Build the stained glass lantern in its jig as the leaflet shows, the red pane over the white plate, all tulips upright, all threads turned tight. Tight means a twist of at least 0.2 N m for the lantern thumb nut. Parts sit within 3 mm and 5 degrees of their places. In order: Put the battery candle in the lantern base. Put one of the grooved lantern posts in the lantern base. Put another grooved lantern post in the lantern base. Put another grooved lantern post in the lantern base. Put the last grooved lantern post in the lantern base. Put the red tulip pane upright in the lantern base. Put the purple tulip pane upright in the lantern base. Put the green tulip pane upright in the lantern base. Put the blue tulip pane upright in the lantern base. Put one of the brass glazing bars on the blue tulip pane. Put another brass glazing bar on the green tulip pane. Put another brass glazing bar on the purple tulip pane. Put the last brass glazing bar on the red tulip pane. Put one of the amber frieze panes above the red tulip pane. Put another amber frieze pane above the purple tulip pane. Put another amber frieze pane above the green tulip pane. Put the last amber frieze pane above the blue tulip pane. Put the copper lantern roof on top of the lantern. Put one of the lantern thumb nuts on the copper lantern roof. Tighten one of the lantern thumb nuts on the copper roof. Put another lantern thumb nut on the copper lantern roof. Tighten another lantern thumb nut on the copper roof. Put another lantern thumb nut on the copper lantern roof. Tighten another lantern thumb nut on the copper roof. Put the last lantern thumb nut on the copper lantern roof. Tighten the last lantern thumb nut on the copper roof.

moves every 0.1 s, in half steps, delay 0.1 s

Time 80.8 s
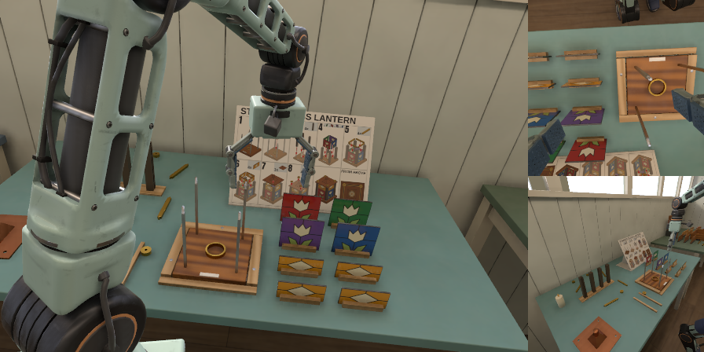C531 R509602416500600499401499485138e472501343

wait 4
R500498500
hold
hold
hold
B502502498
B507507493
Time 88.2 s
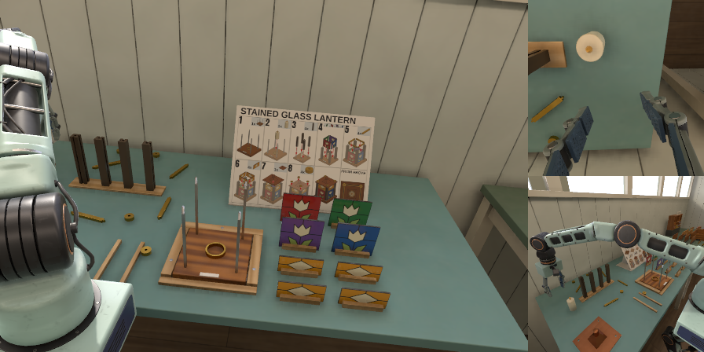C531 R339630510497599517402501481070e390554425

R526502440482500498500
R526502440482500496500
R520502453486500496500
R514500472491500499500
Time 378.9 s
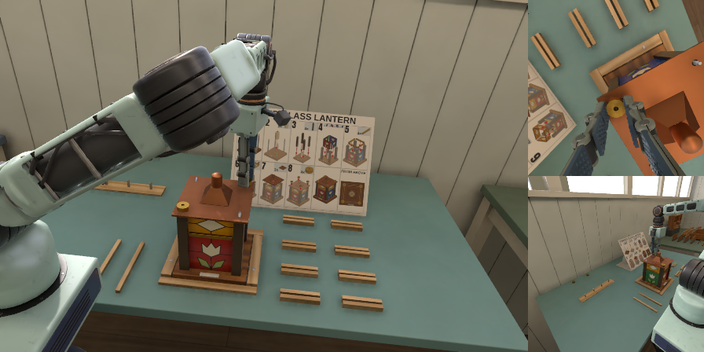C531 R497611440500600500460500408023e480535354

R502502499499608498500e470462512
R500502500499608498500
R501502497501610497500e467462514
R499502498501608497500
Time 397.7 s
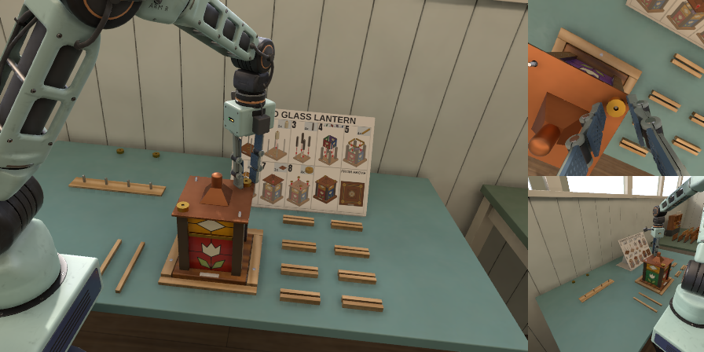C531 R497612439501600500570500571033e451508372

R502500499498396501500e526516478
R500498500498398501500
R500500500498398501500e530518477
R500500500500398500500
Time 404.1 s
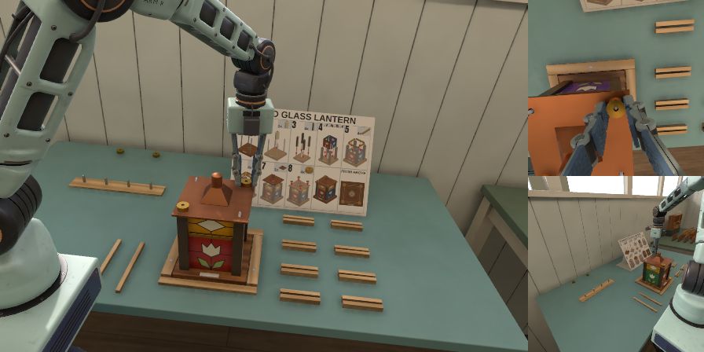C531 R497612440500600500599500513024e449507375

hold
hold
hold
hold
R500492500
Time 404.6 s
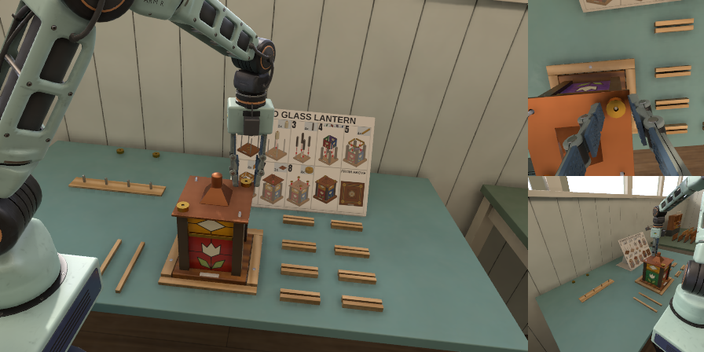C531 R497612439500600500599500512037e449507375

R500480500
R498464501
R497452503500496500500
R491452511500492500500
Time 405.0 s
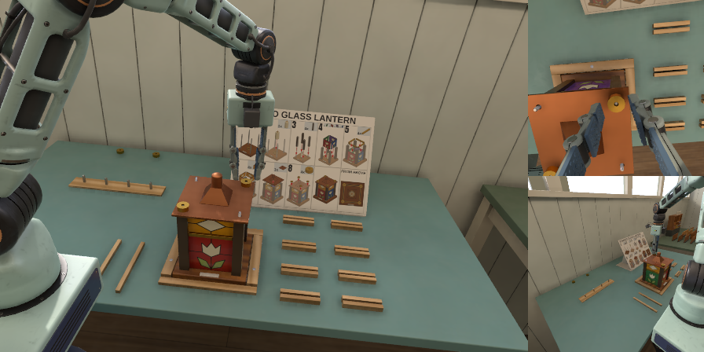C531 R497606440500600500599500512037e447506374

R484458520502486499516
R475478532502478499500e496498501
R468494543501470497500e504504505
R464510548501466497500
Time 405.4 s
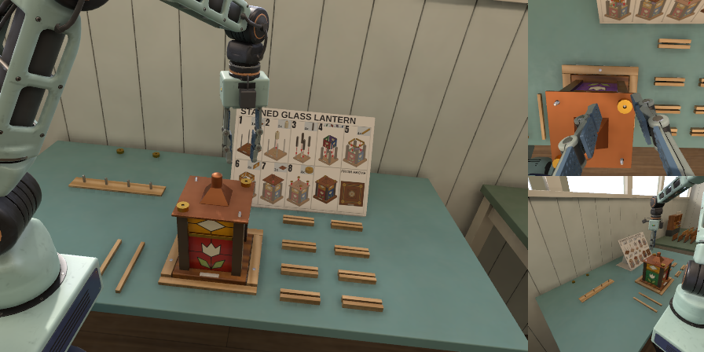C531 R492599445501600501597499526051e444505374

R459518554504464499500
R458520555504462499500
R458522555503462497500
R458522557503462497500
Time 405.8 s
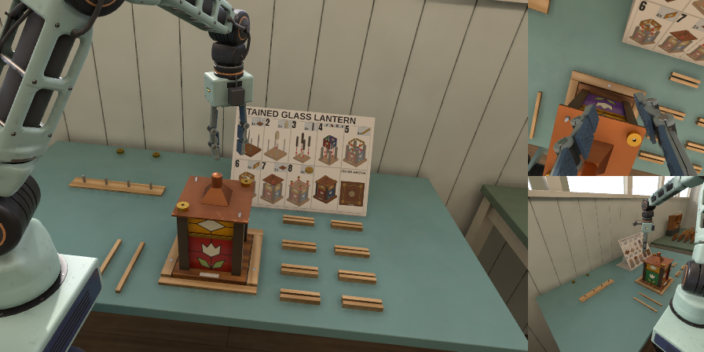C531 R484603457502600503586497552053e446506378

R458524555503462497500
R459524554505462496500e519514523
R458524555505462496500
R458526555503464497500
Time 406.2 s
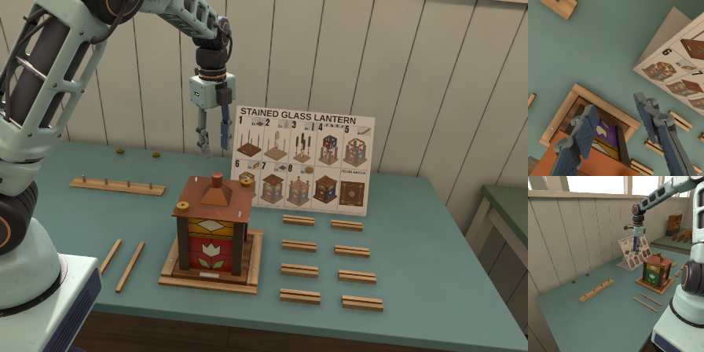C531 R474608469503600507567493574053e449509384

R456526555502462495500
R458526555502462495500
R458526555502462495500
R460526556502462495500e515526537
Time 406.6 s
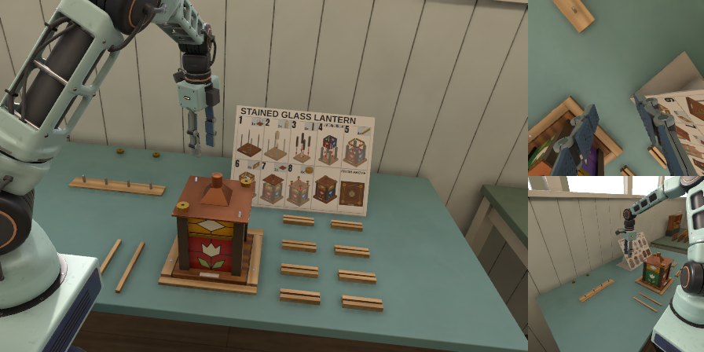C531 R465614481504599509543490590053e451513391

R459526554504464494500e514528535
R459526552504464494500e507526540
R458526555502462495500
R458526557502462495500
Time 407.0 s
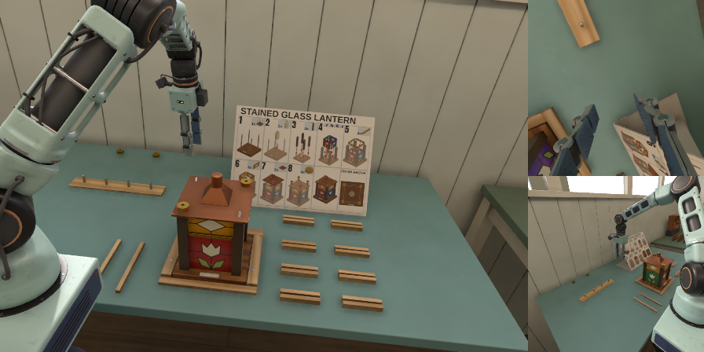C531 R456620493505599512515487598053e454519400

R459526554502462493500
R457524553504462492500
R457524553504464492500
R458526555502464493500
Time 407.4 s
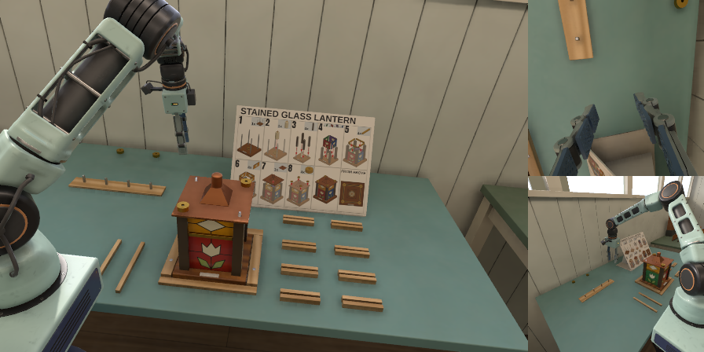C531 R446625505506599515485486598053e453526411

R458526557502464493500e495540546
R459526554502462493500
R459524552504462492500
R458526555503464490500
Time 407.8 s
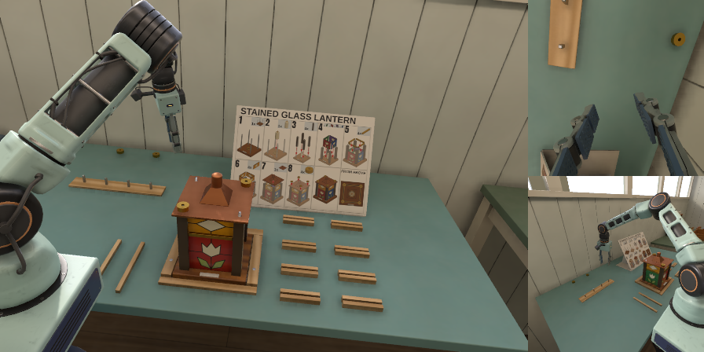C531 R437631517507598517457487590053e451534422

R459526554503464490500
R458526557503462490500
R459524554501464491500
R458524555501464491500
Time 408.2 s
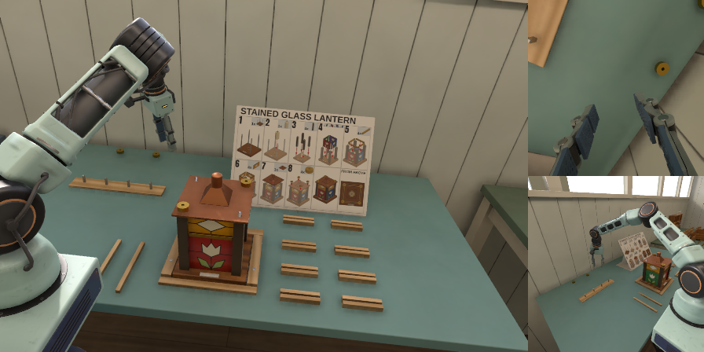C531 R428637529508598521433490574053e445543432

R458526555502464489500e468550541
R459526554502464489500e464550538
R461524552501464491500
R463520547501470491500
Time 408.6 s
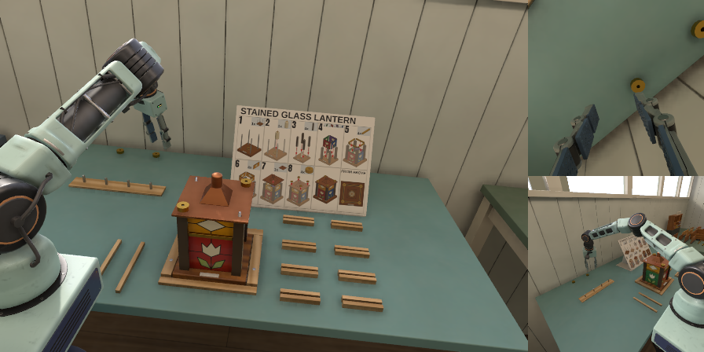C531 R419643541509597523415496552053e437554442

R471518538502476493500
R479512526502482495500
R489506517503490497500
R494502508501496497500
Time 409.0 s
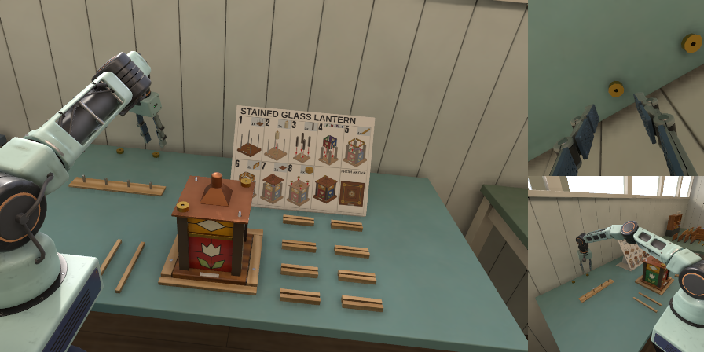C531 R413646549510596525407500537053e429563447

hold
R500500500
hold
hold
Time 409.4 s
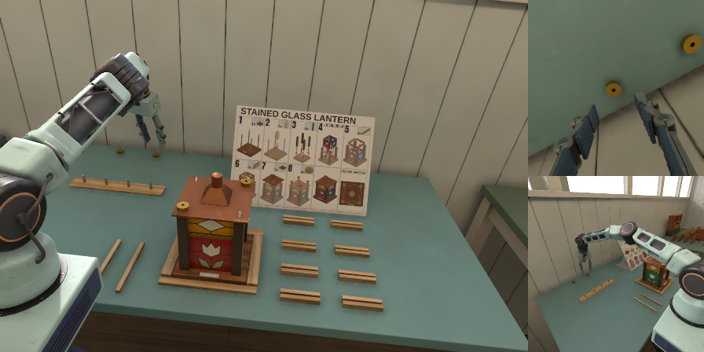C531 R413646549510596525407501536053e427564448

hold
R500502500500504500500
R500506500500510500500
R497514499500516500500
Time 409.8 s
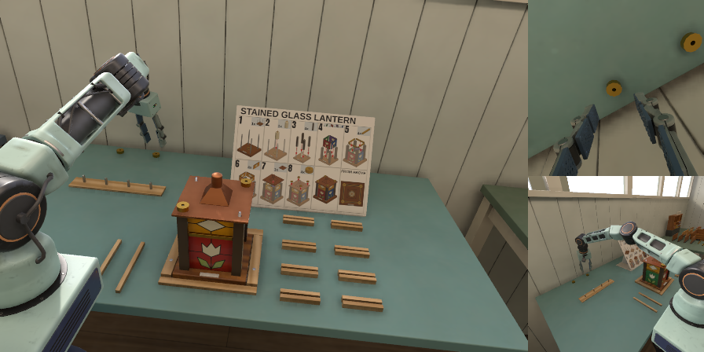C531 R413647549511596525408501538053e427564448

R497520499501524502500
R499524498503526501500
R499526498502522499500
R499530498500516500500
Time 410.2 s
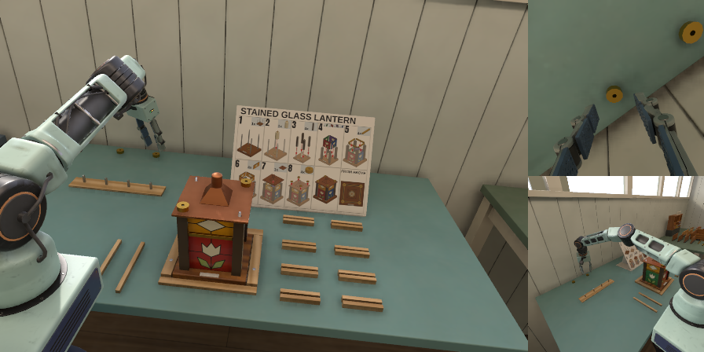C531 R412651549515596524416500554053e425565449

R500534500500508500500
R500528500500504500500
R498520501
R498508501
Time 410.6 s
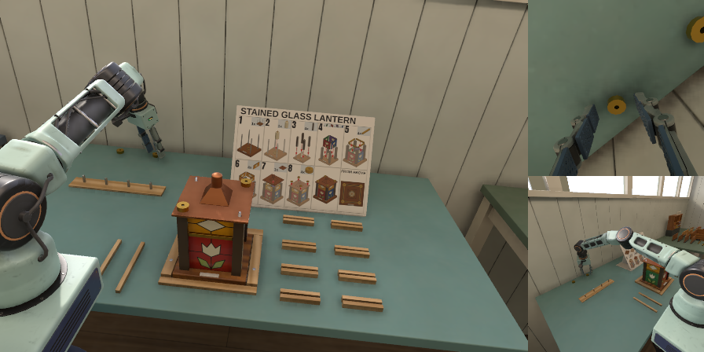C531 R412658549516596522419500559053e423569450

R500502500
hold
R502500499500500500460
R500500500500500500460
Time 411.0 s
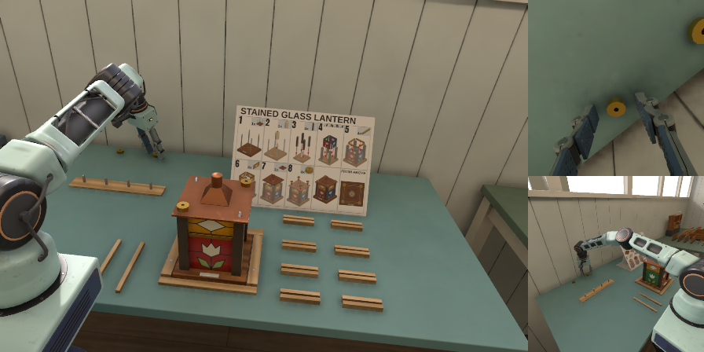C531 R412658549516596522419500559053e422570450

R500500500500500500460
R500500500500500500460
R500500500500500500471
hold
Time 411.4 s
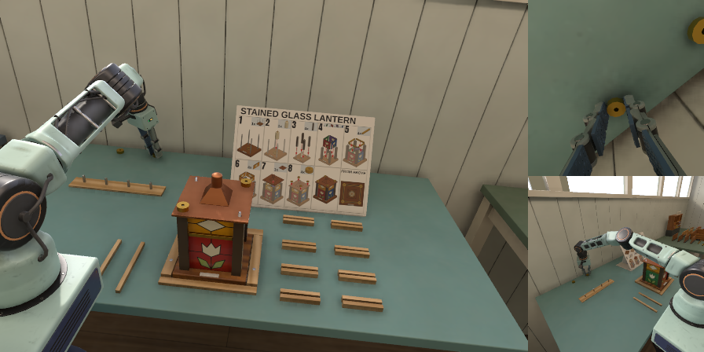C531 R412658549516596522419500559025e422570450

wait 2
R500492500500498500500
R501482497
R508470487500494500500e525474492
R514462472497490499500e542460479
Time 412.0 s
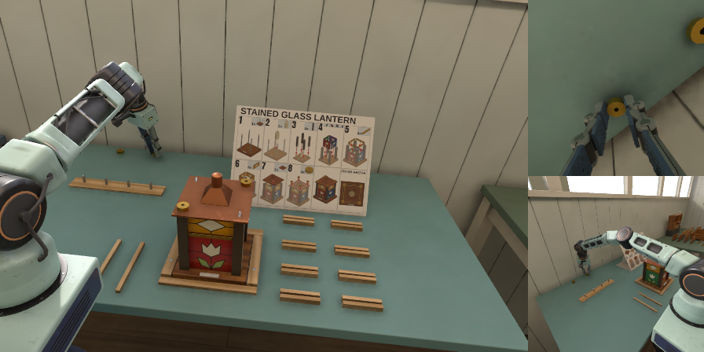C531 R412656549516596523419500558025e423568450

R524454454496484501500
R532450438494478502500
R539450423492470503500
R541456416492468503500
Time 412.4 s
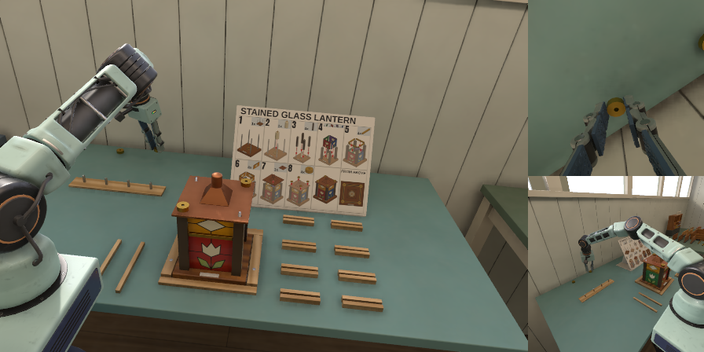C531 R417647539513596523412501548025e435555443

R543458411494466500500
R544458413494466502500e569448425
R544458413494466502500e568456422
R544458413494466502500e561462418
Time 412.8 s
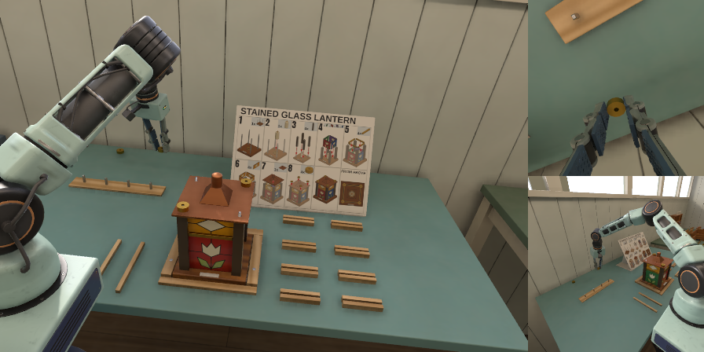C531 R426637521507597523403501524025e451540427

R543456411494466502500e555464413
R544458413494466502500e550470413
R545458415496466501500e546474408
R544458413497466503500e543480405
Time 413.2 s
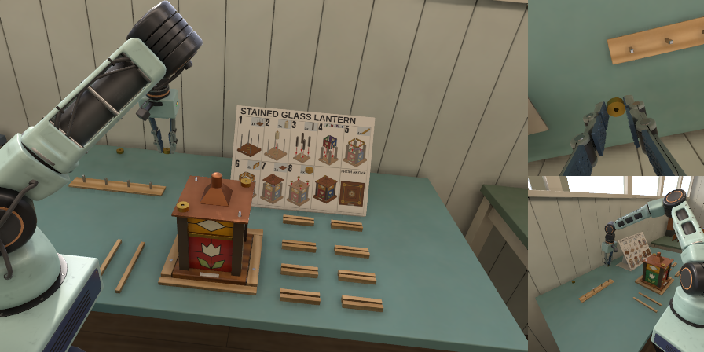C531 R436628502501598522400501499025e463532407

R543456411499466503500e540486402
R546456412499464503500
R545458415499466503500
R544458413499466503500e529508401
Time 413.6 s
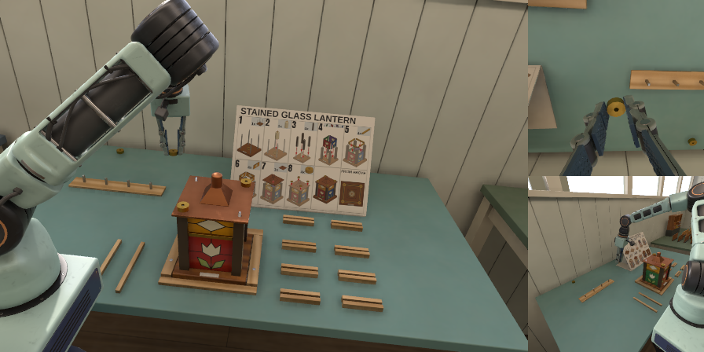C531 R445618483494597522404500473025e472528385

R542458414501466502500e528516404
R542462414501466502500e525522407
R545470415501466502500
R543480417501466504500
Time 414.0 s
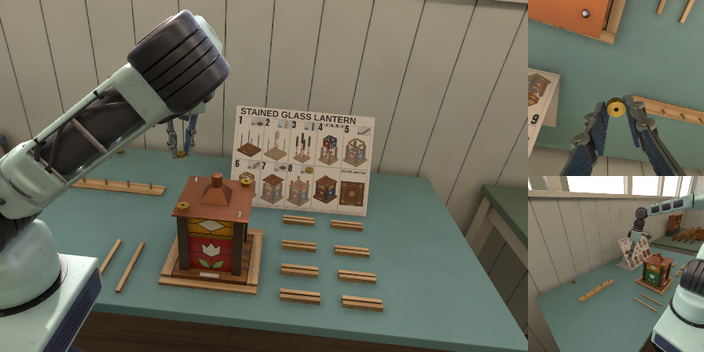C531 R455609463488597521414500449025e477530363

R538488426501470504500
R532496438501474504500
R522500459501482502500
R515502476501490502500
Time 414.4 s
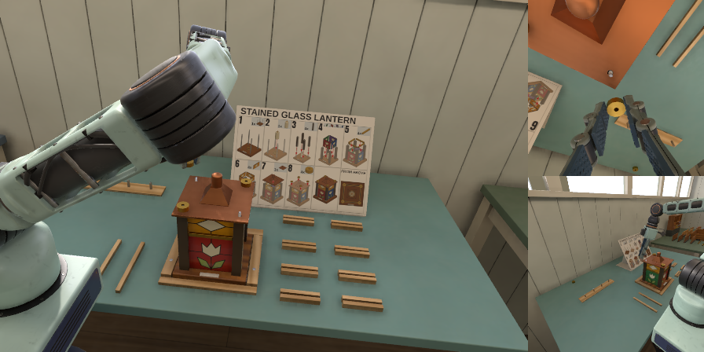C531 R463606447482596520427500431025e480537346

R506502487
R503500497500498500500
hold
hold
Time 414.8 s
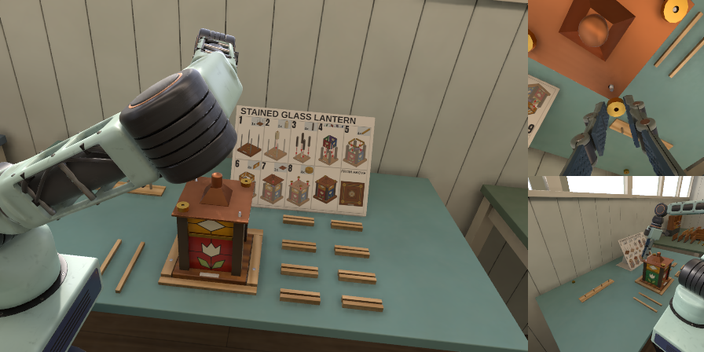C531 R465607444480596519431500428025e481539342

R503502497
R506502494
R509504490
R511506488e504512488
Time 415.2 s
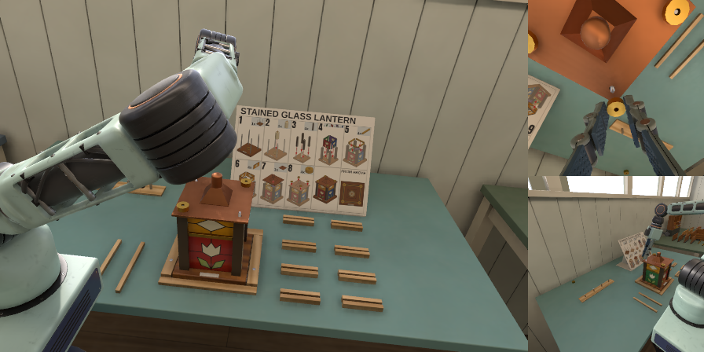C531 R466607443480596519431500428025e481540342

R511508490
R508506493
R503506497
R501508497
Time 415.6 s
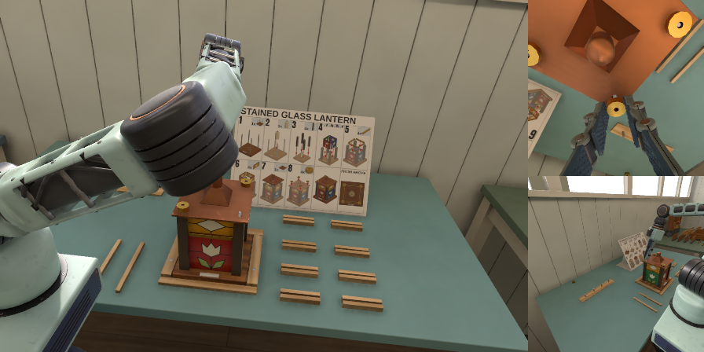C531 R468608441480596519431500428025e482542340

R500510500
R500514500
R500516500
hold
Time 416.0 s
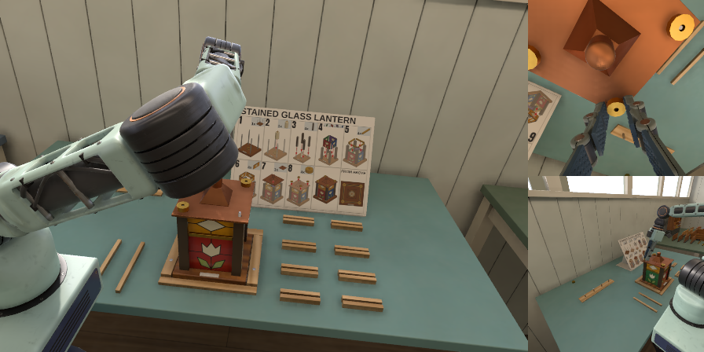C531 R468610441480596519431500428025e482542340

hold
R499506503500500500511
hold
hold
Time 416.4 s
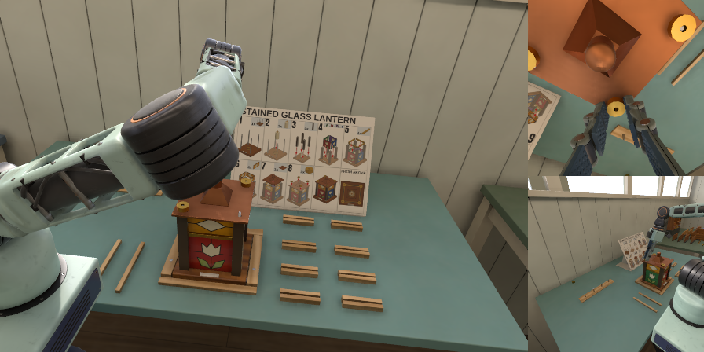C531 R468610441480596519431500428025e482542340

hold
R500500500497500497500
R500500500493500492500
R498500501486500484500
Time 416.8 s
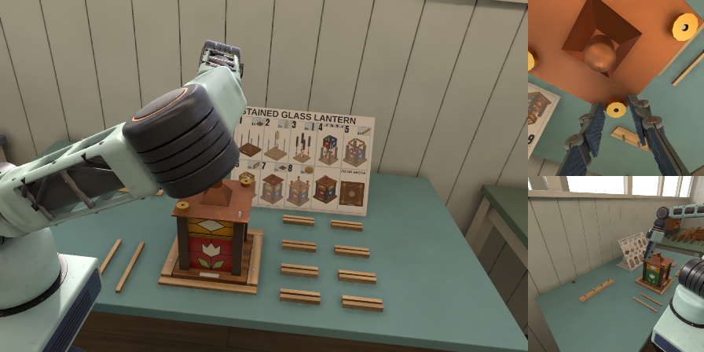C531 R468611441481596518431500428036e482542340

R496500501478500478500
R495498504478500478500
R497498503483500482500
R500498500490478489500
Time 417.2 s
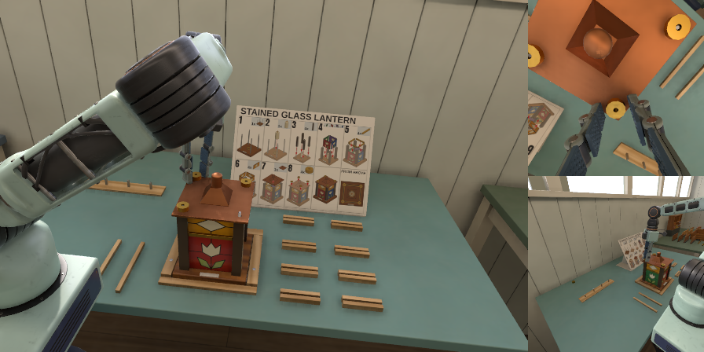C531 R467611441494600505431500428036e478532351

R500500500496436495500e522528514
R500502500499406498500
R500502500500398500500
R500500500500420500500e527540504
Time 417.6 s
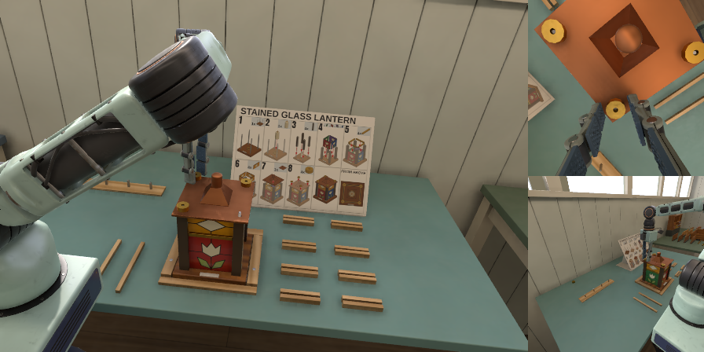C531 R467611441500600500466500406036e481535355

R500500500500462500500
R500500500500492500500
hold
R500500500
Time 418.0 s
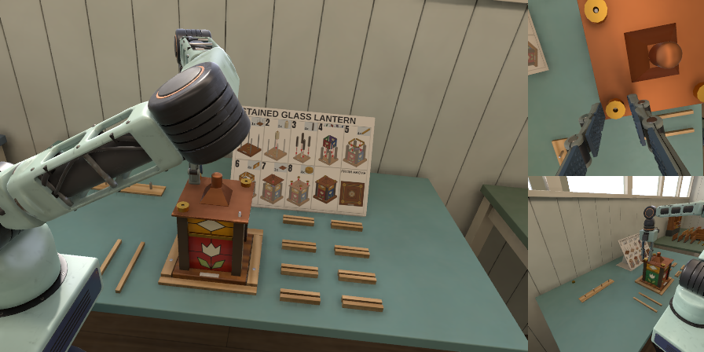C531 R467611441500600500502500400036e484541355

R500500500500500500464
hold
hold
hold
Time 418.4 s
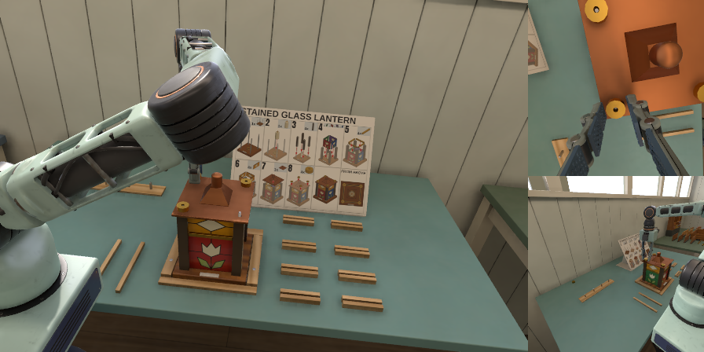C531 R467611441500600500502500400027e484541355

hold
hold
R500500500500526500500
R500500500500570500500
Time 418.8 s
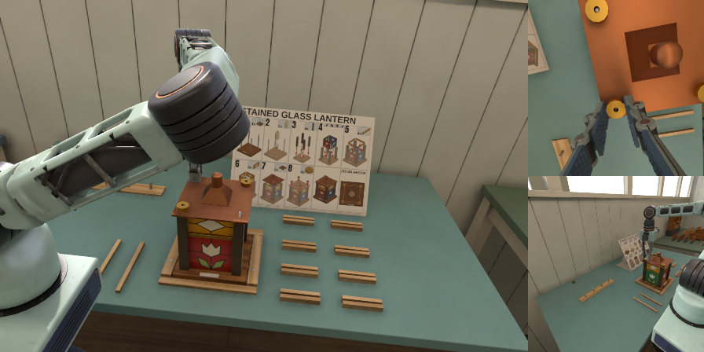C531 R467611442500600500502500400024e484541355

R500500500500598500500e469454496
R500500500500608500500
R500500500500608500500e460450501
R500502500499608498500
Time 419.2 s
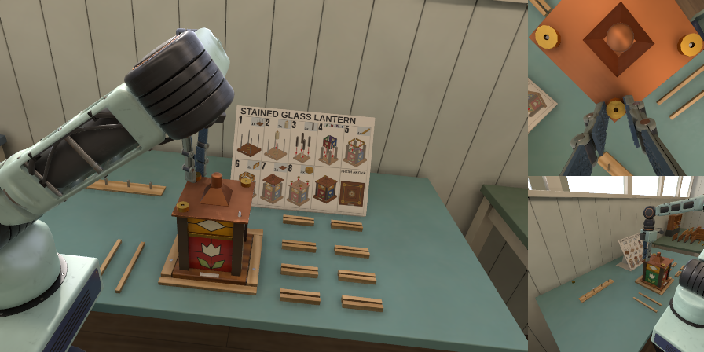C531 R467611442500600500440500420024e478531355

R500502500499608498500e454448507
R500502500500610500500
R500502500500608500500
R500502500499610498500e444452515
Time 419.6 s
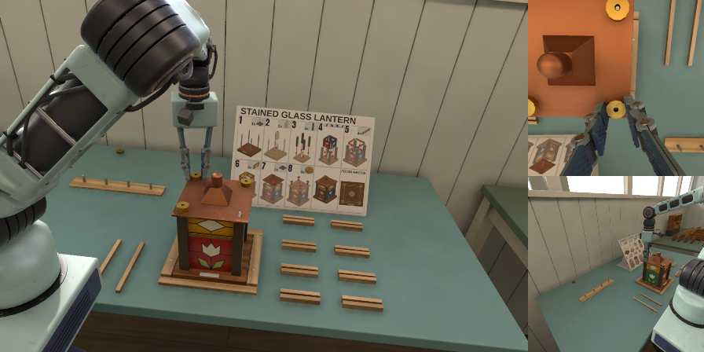C531 R467611441500600500401500489024e468520356

R500502500499608498500
R500502500500608500500
R500502500500608500500e445464523
R500502500500608500500
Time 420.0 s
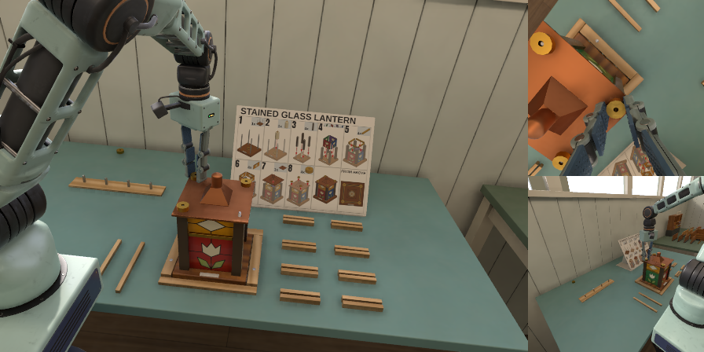C531 R467611441499600500425500566024e455510360

R500502500500608500500e447472525
R500502500499610498500
R500502500499606498500e457482523
R500502500499608498500
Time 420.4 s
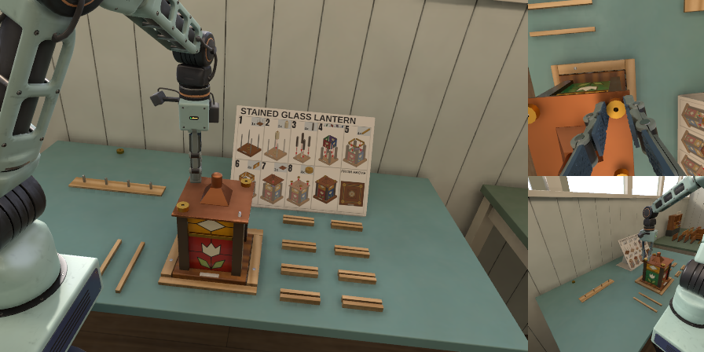C531 R467611441499600500498500600024e443504366

R500500500500608500500
R500500500500608500500e474490515
R500500500500584500500
R500500500500540500500
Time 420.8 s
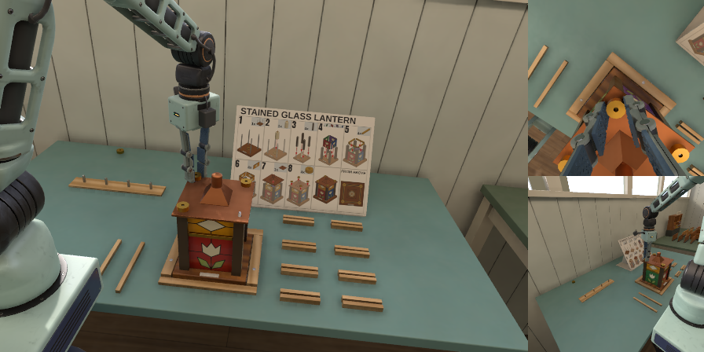C531 R467612441500600500572500569024e436501370

hold
hold
R500500500500500500510
R500500500500500500508
